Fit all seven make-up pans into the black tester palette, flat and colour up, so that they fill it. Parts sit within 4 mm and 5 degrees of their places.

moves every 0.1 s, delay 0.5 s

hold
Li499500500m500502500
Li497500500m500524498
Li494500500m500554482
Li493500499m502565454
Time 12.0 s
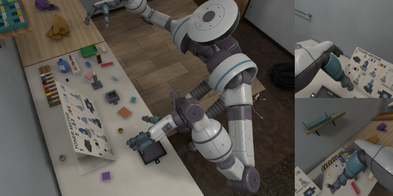C554 R428711540472564429410508543119t521486652i530630654m506630655e509761634 L495725372426562528541508591119t521513652i530370654m506370654e617773334

Lm503546449
Lm502519465
hold
Lm500502492
Lm500500494
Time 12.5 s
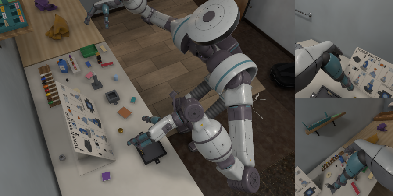C554 R428711540472564429410508543119t521486652i530630654m506630655e509761634 L495725372426562528541507591101t521514652i525371653m506414643e617773334

hold
L500501500
R500501500e502500499 Le503499501
Re503500499 Le505497502
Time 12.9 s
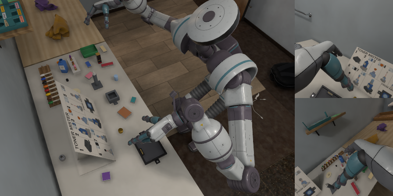C554 R428711540472564429410508543119t521486652i530630654m506630655e509761634 L495725372426562528541507591084t521514652i522374654m508445599e617773334

Re503500498 Le507496503
Re503500498 Le507496503
Re504499498 Le508495504
Re505499498 Le509495505
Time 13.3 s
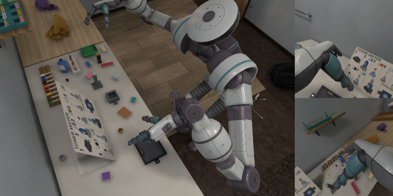C554 R428711540472564429410508543119t521486652i530630654m506630655e509761634 L495725372426562528541507591084t521514652i522374654m508445593e617773334

Re506499497 L500501500e511493505
Re507499497 Le512493505
Re507499497 Le512492506
Re508499496 Le512491507
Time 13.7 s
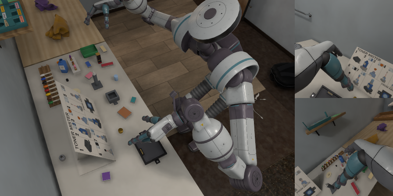C554 R428712540472564429410508543119t521486652i530630654m506630655e510761634 L495725372426561528541507591084t521514652i522374654m508445593e619771335

Re509498496 Le513490507
R500501499e510498496 L500501500e514490507
Re510498495 Le514490507
Re510498495 Le513489508
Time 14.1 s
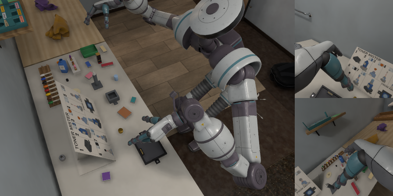C554 R428711540472564429410508543119t521486652i530630654m506630655e512761633 L495725372426561528541507591084t521514652i522374654m508445593e623769337

Re511497495 L500501500e513489508
Re511496495 Le513488508
Re512496495 L500501500e513488508
Re512496495 Le512488508
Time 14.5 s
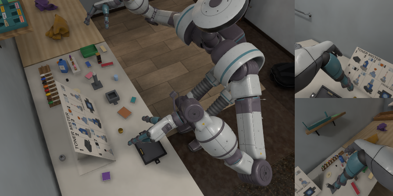C554 R428712540472564429410508543119t521486652i530630654m506630655e516760631 L495725372426561528541507591084t521514652i522374654m508445593e629765340

Re512495495 L500501500e512488508
Re512495494 Le512488508
Re512494494 Le511488509
Re513494494 Le511487509
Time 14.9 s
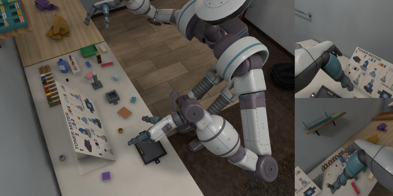C554 R428712540472564429410508543119t521486652i530630654m506630655e521759629 L495725372426561528541507591084t521514652i522374654m508445593e634760343

Re513493494 Le511486509
Re514493494 Le511486509
Re513492494 Le511486509
R500500499e513492494 L500501500e511486509
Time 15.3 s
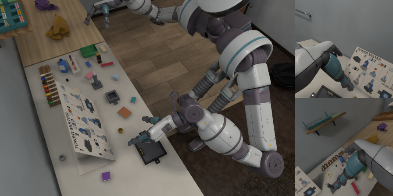C554 R428712540472564429410508543119t521486652i530630654m506630655e526757627 L495726372426561528541507591084t521514652i522374654m508445593e639755347

Re513491493 Le510486510
Re514491493 Le510485510
R500500500e515491493 L501500500e510484510
Re515491492 Le510484510
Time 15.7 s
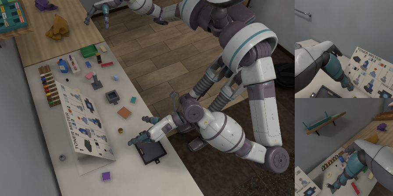C554 R428712540472564429410508542119t521486652i530630654m506630655e531755625 L495726372426561528541507591084t521514652i522374654m508445593e643749350

R500499500e514490492 Le509483510
Re513491492 L500500500e507485509
Re510492494 L500500500e506488508
R500500500e508494496 L500500500e504491506
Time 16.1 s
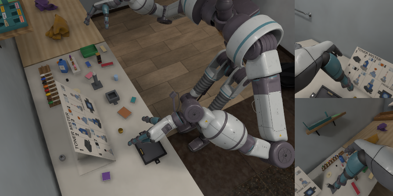C554 R428712540472564429410508542119t521486652i530630654m506630655e537751622 L495726372426561528541507591084t521514652i522374654m508445593e648744354

Re505494497 Le503492504
Re504495497 L500498500e502493503
Le501495503
R500498500 L500498500
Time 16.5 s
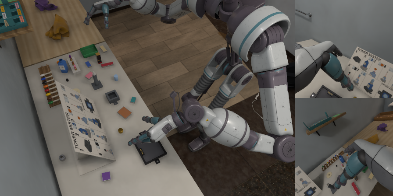C554 R428712540472564429410508542119t521486652i530630654m506630655e543748619 L495726372426561528541507591084t521514652i522374654m508445593e652737358

hold
L500499500
L500498500499500500500
hold
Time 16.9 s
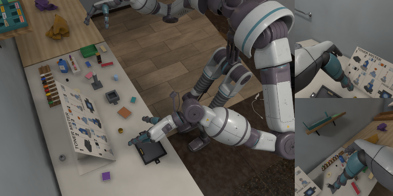C554 R428712540472564429410508543119t521486652i530630654m506630655e546745618 L495725372426561528541507591084t521514652i522374654m508445593e653734361

hold
R500499500 L497500497500501500500
L493503493500503499500t500499501i500502501
L487509487500506498500t500495501i500506500
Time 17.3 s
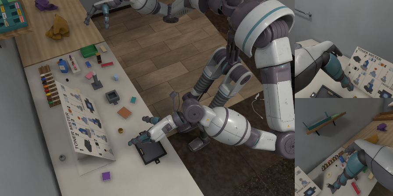C554 R428712540472565429410508543119t521486652i530630654m506630655e546745617 L495726372426561528541507591084t521514652i522374654m508445593e654733361

L483513483500510497500t500492501i500508500
L479518478499514497500t500489501i500509500
L477521475499516496500t500489501i500509500
L475523474498517496500t500493499i500510500
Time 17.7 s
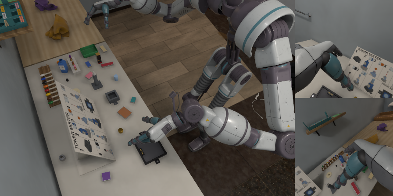C554 R428712540472564429410508543119t521486652i530630654m506630655e546745617 L494726371427562529542508591084t521514652i522375654m508445593e653733361

L475521474498517496500t500495499i500511497
L474521473498517496500t500493499i500511491
L474520472498517496500t499491500i501510487
L473520472497517496500t500491497i502508484
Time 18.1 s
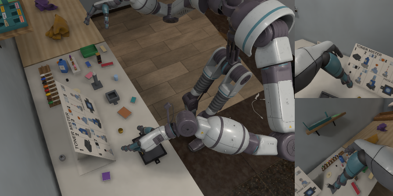C554 R428712540472565429410508543119t521486652i530630654m506630655e546745617 L487733364435565539556506583068t522503655i522385655m508445593e651726355

L472519472497517496500t501490491i502503492
L471518473497517496500t502489484i501503495
L471518474497517497500t502490483
L473520476496517497500t501496491
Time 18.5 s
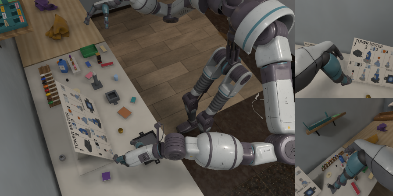C554 R428711540472565429410508543119t521486652i530630654m506630655e546745617 L478742354450570551574504567050t522494653i522401648m508445593e641716347

L475522478495517497500t500498497i500499500
L479520482496514498500t500498501i500503499m500500499
L484519486497511498500t500500499i500501500m500501500
L491515491497506499500t500501500
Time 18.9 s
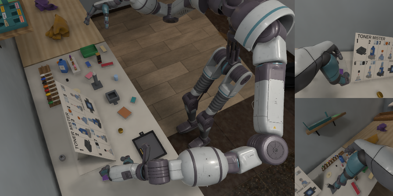C554 R428711540472565429410508543119t521486652i530630654m506630655e546745617 L467750343468574559589501546033t523479641i524408636m508445593e623714346

L495510495t501499498i500499500m500500501
L499506497
L500501498499500500500t500499499
hold
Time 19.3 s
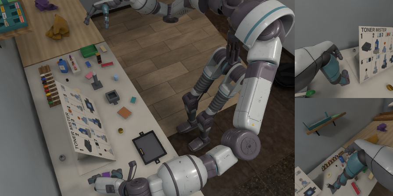C554 R428712540472565429410508543119t521486652i530630654m506630655e546745617 L458759334484577561597500525028t524475635i525410635m508445592e598715351

hold
hold
L500505501
L500511502
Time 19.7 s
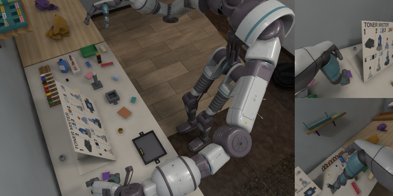C554 R428711540472564429410508543119t521486652i530630654m506630655e546745617 L456763332486579560598500522027t524475633i525409635m508446593e590714354

L499522504e494504507
L498529505e491506509
L497532506500500500500e490508511
L499533506500500499500
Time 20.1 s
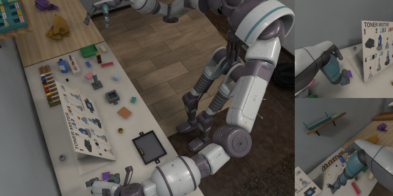C554 R428711540472564429410508543119t521486652i530630654m506630655e546745617 L456763332486579560598500522027t524475634i525409635m508446593e590714354

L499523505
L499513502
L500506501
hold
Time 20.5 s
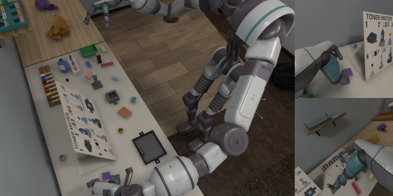C554 R428711540472564429410508543119t521486652i530630654m506630655e547745617 L456772334486579560598500521027t524475634i525409635m508446593e588715357

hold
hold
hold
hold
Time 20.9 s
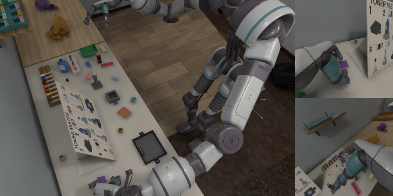C554 R428711540472564429410508543119t521486652i530630654m506630655e547745617 L455781335487579560598500521027t524475634i525409635m508446593e585719360

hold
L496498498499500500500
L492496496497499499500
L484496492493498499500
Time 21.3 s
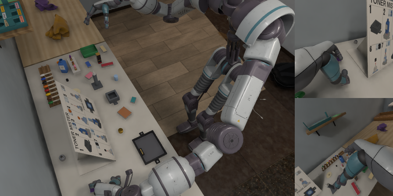C554 R428711540472564429410508543119t521486652i530630654m506630655e547745617 L455781335487579560598500522027t524475634i525409635m508446593e585719360

L480498489490498498500
L480499489490498498500
L483500492492498498500
L490503494494498499500
L493502496
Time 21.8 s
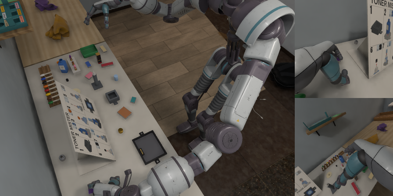C554 R428711540472564429410508543119t521486652i530630654m506630655e547745617 L454780334487580559598500522027t524475634i525409635m508446593e583718360

hold
hold
hold
hold
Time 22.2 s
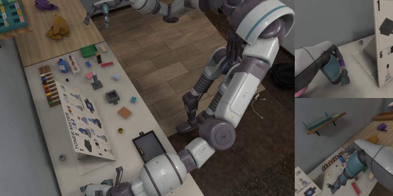C554 R428711540472564429410508543119t521486652i530630654m506630655e547745617 L446781330488587548597500525027t524475634i525409635m508446593e575713362

hold
L499499498498500499500
L497498497496500499500
L493497495493501498500
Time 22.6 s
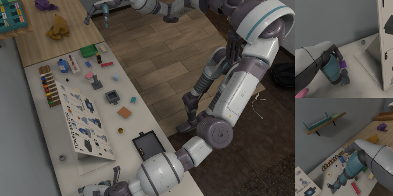C554 R428711540472564429410508543119t521486652i530630654m506630655e547745617 L445781329488588546597500526027t524475634i525409635m508446593e573712363

L492498494490501498500
L490498493489501498500
L492500493490501497500
L494501495492501498500
L496501497495501499500
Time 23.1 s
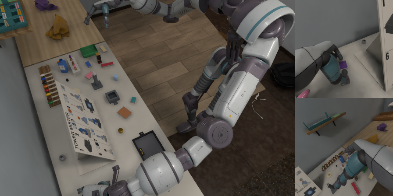C554 R428711540472564429410508543119t521486652i530630654m506630655e547745617 L444781328488589543597500526027t524475634i525409635m508446593e573712363

L498502499
L499501500499500500500
hold
hold
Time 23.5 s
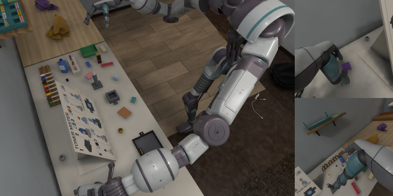C554 R428711540472564429410508543119t521486652i530630654m506630655e547745617 L441781324493595530597499524027t524475634i525409635m508446593e569709363

hold
L499506504
L498512507
L498517509
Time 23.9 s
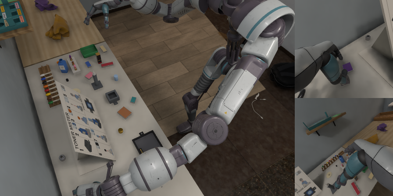C554 R428711540472564429410508543119t521486652i530630654m506630655e547745617 L440781324494596526597500524027t524475634i525409635m508446593e567708364

L498516506
L499513504
L499509502t500498500i500502500
L500505500t500495500i500505500
L500503500t500495500
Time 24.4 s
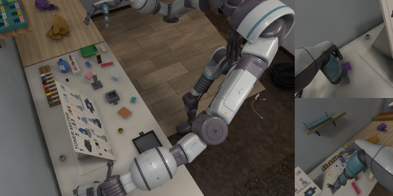C554 R428711540472564429410508543119t521486652i530630654m506630655e547745617 L440784325494596527597500523027t524475634i525409635m508446593e567709365

Li501505500
Lt500498499i501505500
Lt500502500i500501500m500500499
Lt500499499i500502499m500500498
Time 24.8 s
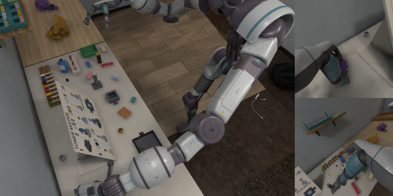C554 R428711540472564429410508543119t521486652i530630654m506630655e547745617 L439789327494596527597500524027t524474634i525410635m508446593e565711367

Lm500501496
Lt501496499i501503499m500500496
L500499500t501496499i501504499m500500496
L500494500t500495499i500505499m501500496
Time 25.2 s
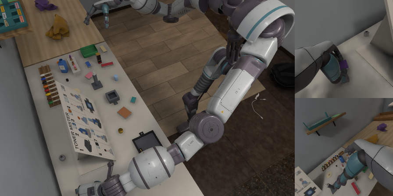C554 R428711540472564429410508543119t521486652i530630654m506630655e547745617 L439790327493596527597500524020t524471634i526415635m508446593e565711368

L501489501t500495498i500506498m501500496e506496491
L505484503t500494498m500500496e518498485
L511483508500498500500
L520482514500496500500i501506498m500500496
